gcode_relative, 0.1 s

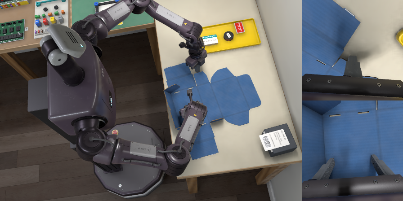R 449 26 17, -5 38 -92, 99 12 0, 91. L 526 243 27, 2 -18 -98, 80 59 -9, 0. Base. Camera 380 -557 1561, -7 40 -91, 98 -13 -14

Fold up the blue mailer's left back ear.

T2 G91 G1 X0.0 Y-2.3 Z3.8 A-3.7 B-0.3 C0.5 S0.0
